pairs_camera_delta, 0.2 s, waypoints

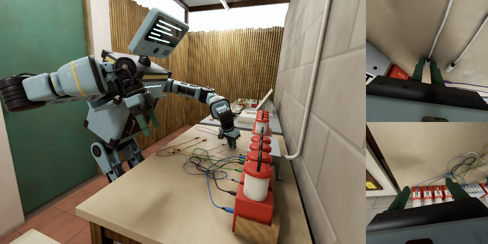R -105 21 649, 38 91 17, 14 -24 96, 90. L 286 137 1101, 31 82 47, -59 -22 78, 19. Base. Camera 413, 3 -97 -25

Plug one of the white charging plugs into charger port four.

L: position x=+0 y=+0 z=+0 rotation rx=+0.0 ry=-0.2 rz=-0.1 grip=-19 | base forward=+0 left=+0 turn_left=+0.0
